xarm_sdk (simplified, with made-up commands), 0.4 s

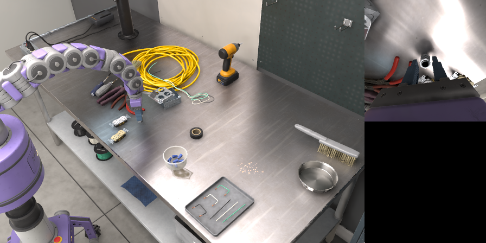R 647 161 39, 1 0 -100, -19 -98 0, 36. Base. Camera 589 -1196 1178, 14 73 -67, 97 -25 -7
arm.set_servo_cartesian([647.4, 160.7, 39.1, -179.7, -0.3, -10.8])
arm.set_gripper_position(328)
base.move(0.0, 0.0, 0.0)

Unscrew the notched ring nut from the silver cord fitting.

arm.set_servo_cartesian([647.1, 160.8, 39.5, -179.8, -0.2, -19.9])
